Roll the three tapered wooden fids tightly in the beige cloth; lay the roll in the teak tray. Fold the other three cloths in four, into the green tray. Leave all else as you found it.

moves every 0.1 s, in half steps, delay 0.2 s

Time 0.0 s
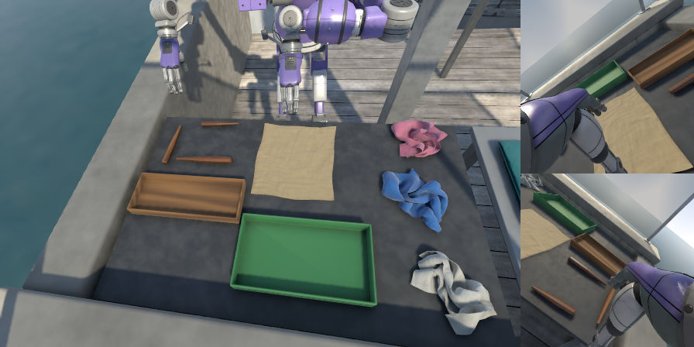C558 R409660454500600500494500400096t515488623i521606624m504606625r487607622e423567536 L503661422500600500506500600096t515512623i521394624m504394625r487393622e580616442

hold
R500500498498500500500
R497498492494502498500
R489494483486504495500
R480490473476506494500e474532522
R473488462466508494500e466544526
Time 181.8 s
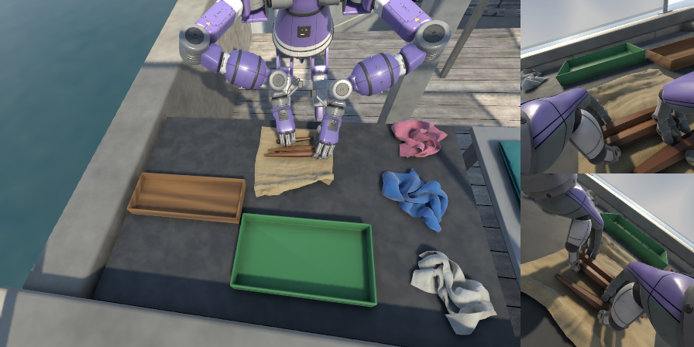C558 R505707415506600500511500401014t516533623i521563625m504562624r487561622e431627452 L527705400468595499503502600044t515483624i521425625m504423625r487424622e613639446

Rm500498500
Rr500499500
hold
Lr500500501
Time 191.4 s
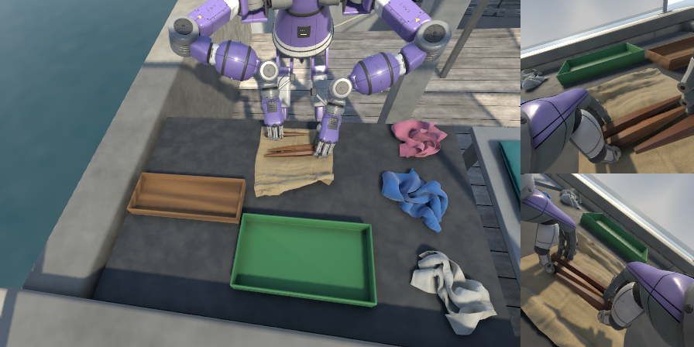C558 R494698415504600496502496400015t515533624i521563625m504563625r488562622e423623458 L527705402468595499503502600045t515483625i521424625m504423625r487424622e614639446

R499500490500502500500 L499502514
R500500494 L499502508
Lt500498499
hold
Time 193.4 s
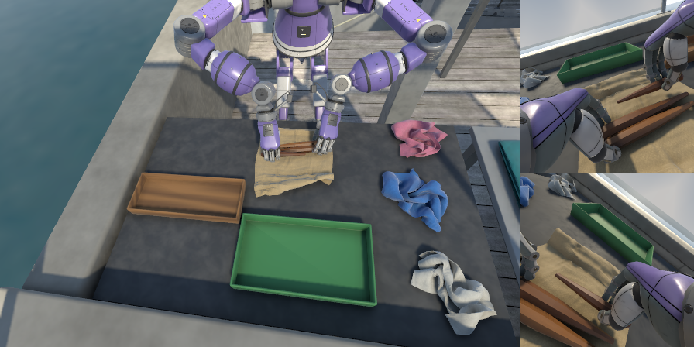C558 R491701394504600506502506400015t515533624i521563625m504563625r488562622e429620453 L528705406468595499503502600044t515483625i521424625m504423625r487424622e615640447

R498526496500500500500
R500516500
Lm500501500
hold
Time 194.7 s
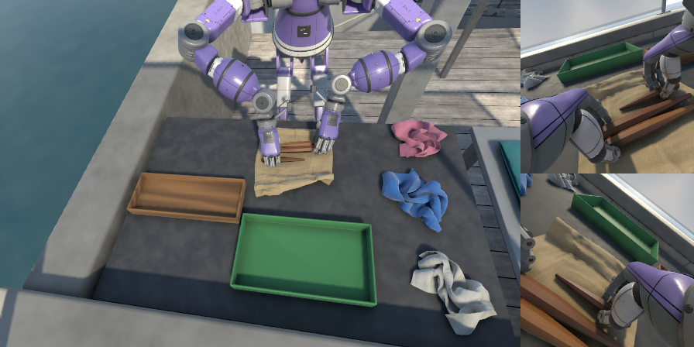C558 R490707394503600507502507400015t515533624i521563625m504563625r488562622e431624452 L528705406468595499503502600044t515483625i521425625m504423625r487424622e615640447

R499500512 Lm500501499
R499500512 Lt500498499i499500499
R499500510
R501500510 Lm500502500
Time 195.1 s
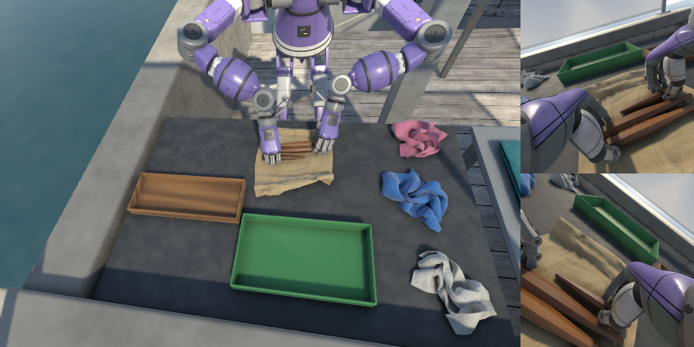C558 R491707396503600507503507400015t515533624i521563625m504563625r488562622e430624453 L528705406468595499503502600044t515483625i521425625m504423625r487424622e615640447

R501500508
hold
Lt501498500
Li501500501
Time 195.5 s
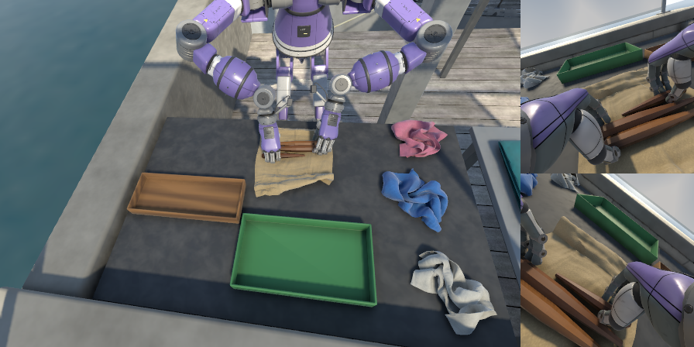C558 R491707398503600507502507400015t515533624i521563625m504563625r488562622e429624453 L528705406468595499503502600044t515483624i520424625m504424625r487424622e615640447

hold
Lt501498501
hold
Lm500502500
Lt500499500i500498500m500500501r500498500
R500500498 Lm500499500
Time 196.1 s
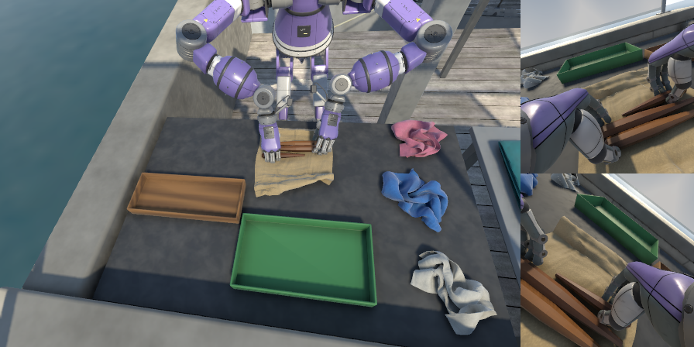C558 R491707398503600507503507400015t515533624i521563625m504563625r488562622e429624453 L528705406468595499503502600044t515483625i521424626m504424625r487424622e615640447

R500498496 Lt500502500i500496500m500497500r500496500
R500496496 Lt500503500m500497500
R500492496 L502494498t500504500i500497500m500496500r500497500
R500484498498502500500 L504484500r500497500
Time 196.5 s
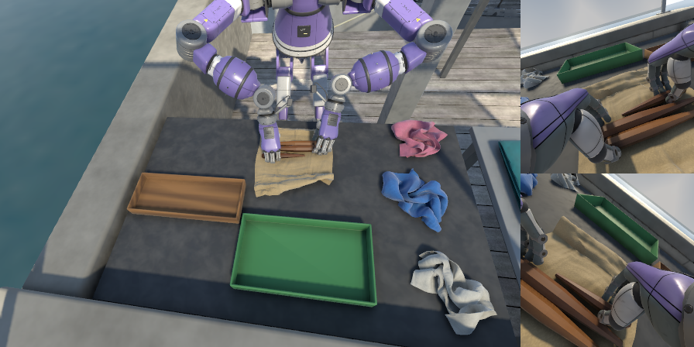C558 R491707398503600507502507400015t515533624i521563625m504563625r488562622e430624453 L528705406468595499503502600046t515483625i521423626m504423626r487422622e615640447

R500478502496504500500 L510472501r500498500
R502478504494504500500e494486504 L516464503
R504480506492504499500 L520462505
R505480510492504499500 L523468512500500498500e525472512
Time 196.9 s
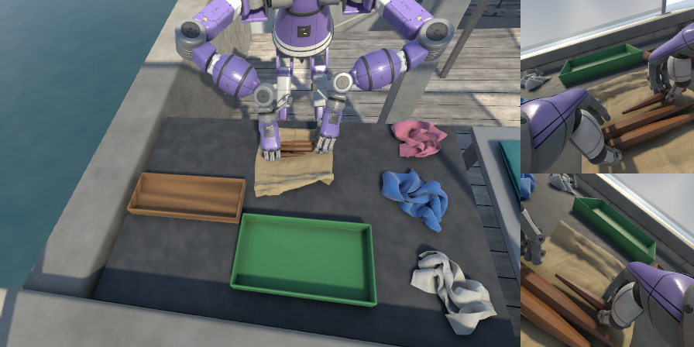C558 R491705397503600506502506400015t515533624i521563625m504563625r488562622e429623454 L528703406468595499503502600053t515487625i521420626m504419626r487418622e616638448

R509480517494504500500 L527474520502502494500t500499500m500501500r500501500
R512486523496502500500 L528484530503502492500
R514490525 L526490536503502490500t500498500i500501500r500502500
R516494523498502500500 L521494538503502488500t500495500i500503500m500501500
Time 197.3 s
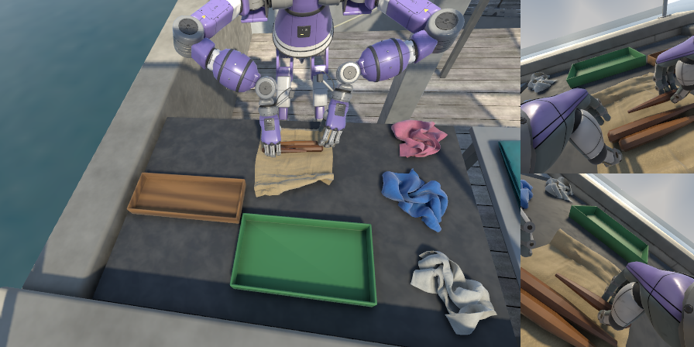C558 R492700399504600500498500400015t515533624i521563625m504563625r488562622e428621455 L534695408469595499503502600053t515487625i521419626m504419626r487418622e621633450

R521498522 L519500537501502488500t500499500i500501500r500503500
R529502522498502500500 L517508537501500490500t500496499i500503499m500503499
R535506519496502500500 L513512539501500490500t500499500i500502500m500503500r500502500
R539510513496502502500e534510478 L507514537501500488500t500498500m500501500r500502500e494502494
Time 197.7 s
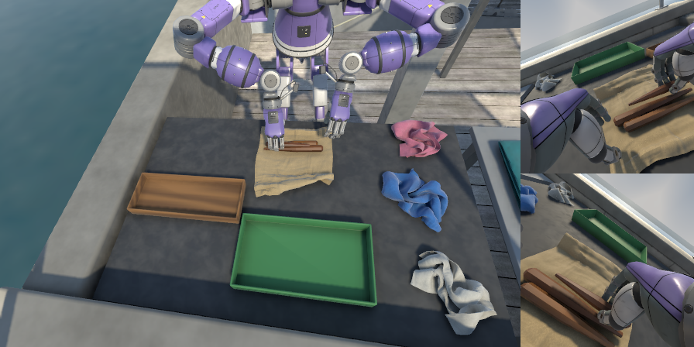C558 R495698404504600498497499400015t515533624i521563625m504563625r488562622e428622454 L538694415476597501504500600049t515484625i521421626m504420626r487420622e625631453

R536510507e534508478 L502514526499500490500t500496499i500502500m500501500r500502500e489500489
R526510502498500500500e525508484 L499510514500500494500t499500500i500501500r500502500e491502491
R516508499 L499506508500500496500t500496500i500502500m500502500
R506502500498500500500 Lt500501500i500501500
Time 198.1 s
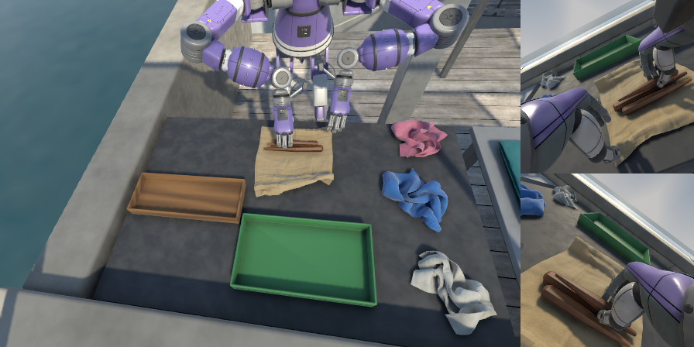C558 R503700407503600496496496400015t515533624i521563625m504563625r488562622e434624450 L541697423484599500504500600044t516482625i521423625m504422625r487423622e624632452

Lt500501500m500502500
R500500500
Rt502511497i499493498m501497500
hold
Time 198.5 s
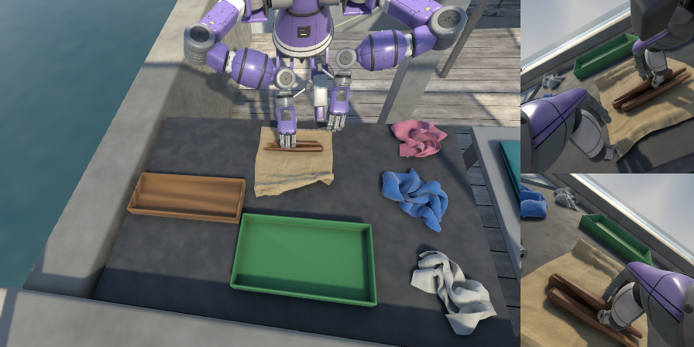C558 R505701407503600495496495400015t515533624i521563625m504563625r488562622e436625449 L541697424486599500504500600041t515481624i521425625m504424625r487424622e623633452

R500500502502500500500
R500502504504498500500
R500502504504496500500
R500502504504496500500
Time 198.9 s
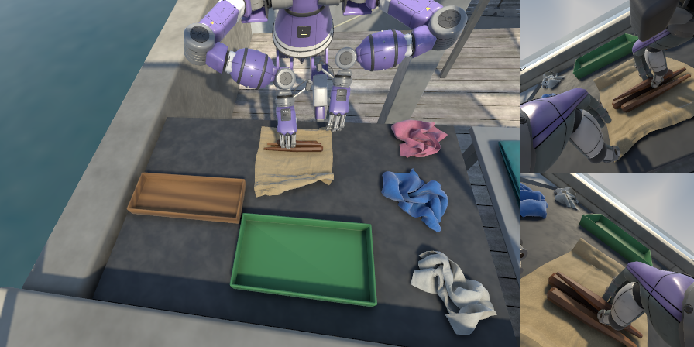C558 R506701407503600495496495400015t516533624i520563625m504563625r488562622e436625449 L541698424486599500504500600042t515482624i521425625m504425625r487424622e623633452

R500504504
R500506502
R500508502
hold
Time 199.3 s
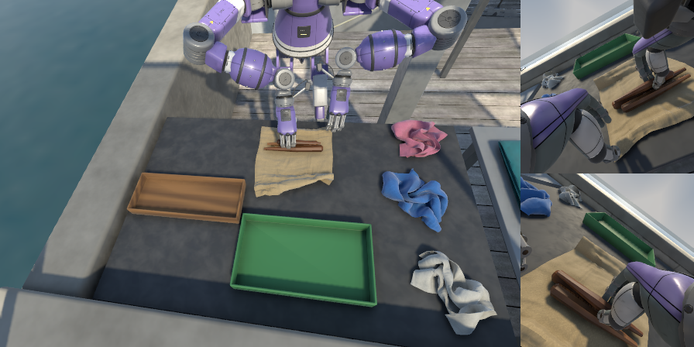C558 R505701408503600498498498400015t516533624i520564625m504563625r488562622e436624449 L541698424486599500504500600042t515482624i521425625m504425625r487424622e623633452

R500504500t500511497r500498499
hold
hold
R500500500
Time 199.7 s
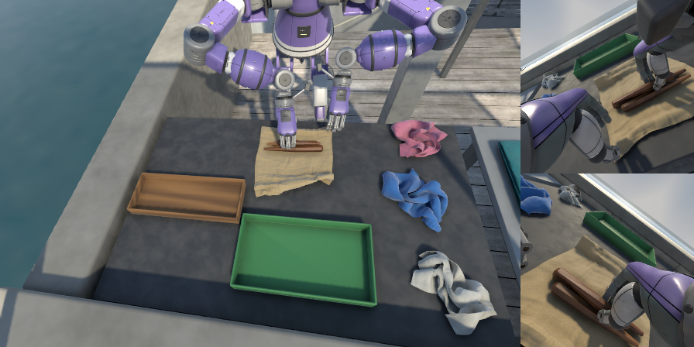C558 R505702408503600498498498400015t516533624i520563625m504563625r488562622e436625449 L541697424486599500504500600042t515482624i521425625m504425625r487424622e623633452

hold
Ri501493498r500500501
hold
hold
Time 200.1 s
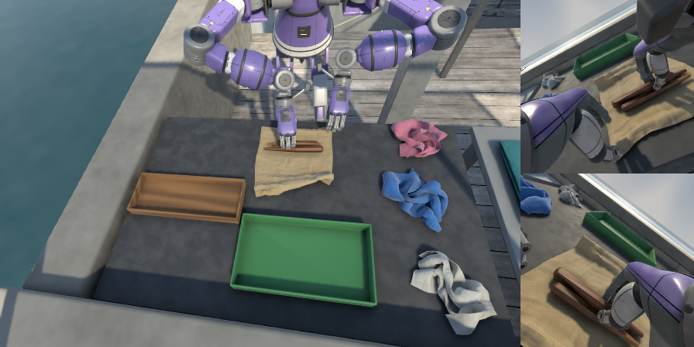C558 R505702408503600498498498400015t516533624i520563625m504563625r488561621e436625449 L541698424486599500504500600042t515482624i521425625m504425625r487424622e623633452

Rm500497498r500497499
hold
hold
hold
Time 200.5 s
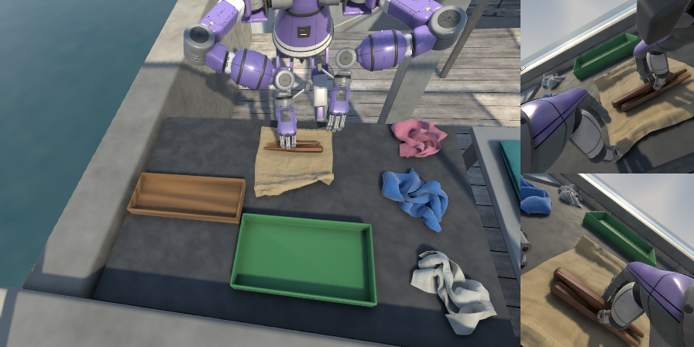C558 R505702408503600498498498400015t516533624i521563625m505563625r487562622e436625449 L541698424486599500504500600042t515482624i521425625m504425625r487424622e623633452

hold
R500498500
R500496500
hold
hold
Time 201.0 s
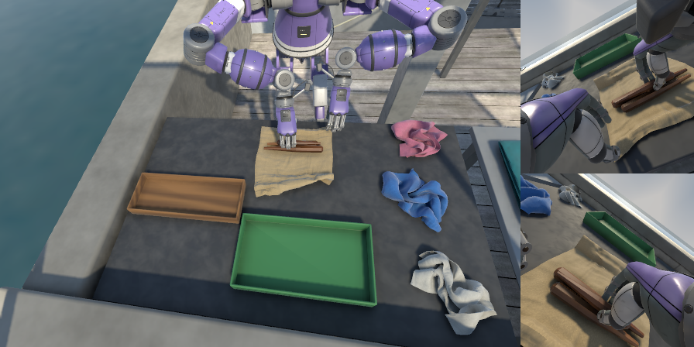C558 R505702408503600498498498400015t516533624i521563625m504563625r487561622e436625449 L541698424486599500504500600042t515482624i521425625m504425625r487424622e623633452

hold
Rt500509497i499495499m500498500r500499500
hold
Rt500504499i500497500m500499500
Rt500499500i501499499m500500499r500499500
Ri501500499r500501500
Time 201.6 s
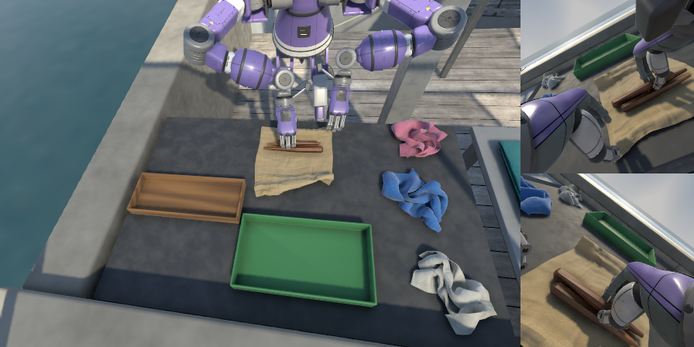C558 R505702408503600498498498400015t516533624i521564625m504563625r487561622e436625449 L541698424486599500504500600042t515482624i521425625m504425625r487424622e623633452

Rt500499500i500501500m500502500r500502500
Rt500499500i500502500m500502500
hold
Rt500498500i500502500m500502500r500502500
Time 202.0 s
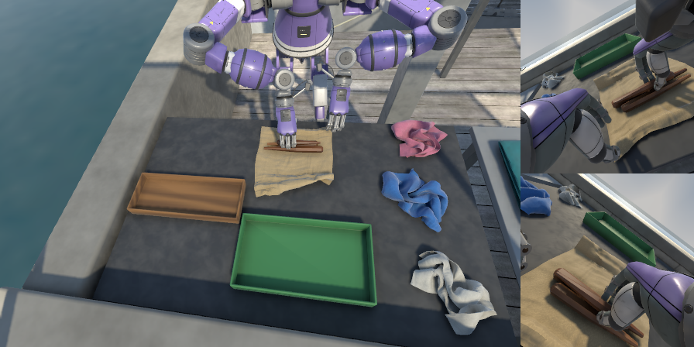C558 R505702408503600498498498400018t516531624i522564625m504563625r487562622e436625449 L541698424486599500504500600042t515482624i521425625m504425625r487424622e623633452

R500498500t500497500i500501500r500505500
hold
Rm500501500
Rt499497500i500502500m500502500r500502500
